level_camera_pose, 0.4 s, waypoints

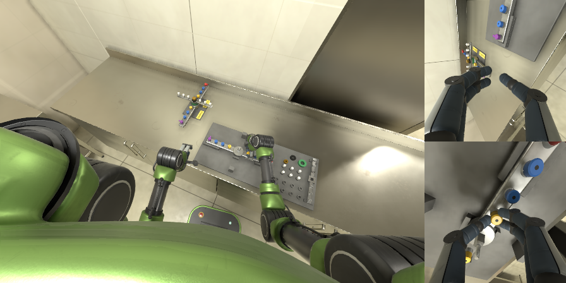R 223 871 393, 1 100 -7, 27 -7 -96, 11, tips 0 -14 144, 12 13 146, -12 14 146. L -125 729 340, 19 64 74, -16 77 -62, 13, tips 0 16 145, 12 -14 146, -12 -14 146. Base. Camera 941, 0 88 47, 100 0 0
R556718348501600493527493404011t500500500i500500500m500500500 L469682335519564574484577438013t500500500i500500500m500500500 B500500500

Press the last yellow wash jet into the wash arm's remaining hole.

R556722348501600493527493404000t500519491i500484494m500482493
